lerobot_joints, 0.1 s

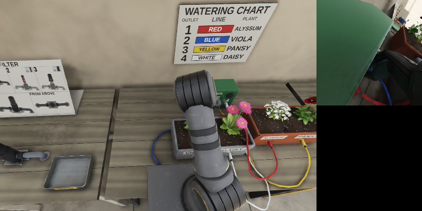R joints -23 42 -38 112 -18 19 106, 488 -154 885, 23 10 -97, 3 -99 -10, 8, tips 11 30 104, 20 51 105, 5 50 104. Torso joints 595. Base. Head -3 53. Camera 12 155 1558, 60 -3 -80, -5 -100 0
{"j1.pos": -22.9, "j2.pos": 41.8, "j3.pos": -38.2, "j4.pos": 111.6, "j5.pos": -18.0, "j6.pos": 18.7, "j7.pos": 105.8, "grip.pos": 10, "thumb_x.pos": 10.7, "thumb_y.pos": 29.7, "thumb_z.pos": 104.2, "index_x.pos": 19.9, "index_y.pos": 50.5, "index_z.pos": 104.6, "middle_x.pos": 4.9, "middle_y.pos": 50.3, "middle_z.pos": 104.5, "t1.pos": 595.0, "forward.pos": 0.0, "left.pos": 0.0, "turn_left.pos": 0.0, "pan.pos": -2.8, "tilt.pos": 53.4}

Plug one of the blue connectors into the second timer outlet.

{"j1.pos": -22.8, "j2.pos": 42.1, "j3.pos": -37.9, "j4.pos": 110.7, "j5.pos": -17.9, "j6.pos": 18.9, "j7.pos": 105.8, "grip.pos": 0, "thumb_x.pos": 15.7, "thumb_y.pos": 53.8, "thumb_z.pos": 93.2, "index_x.pos": 18.2, "index_y.pos": 39.3, "index_z.pos": 100.0, "middle_x.pos": 4.9, "middle_y.pos": 39.3, "middle_z.pos": 99.4, "t1.pos": 595.0, "forward.pos": 0.1, "left.pos": 0.0, "turn_left.pos": 0.0, "pan.pos": -2.9, "tilt.pos": 53.4}
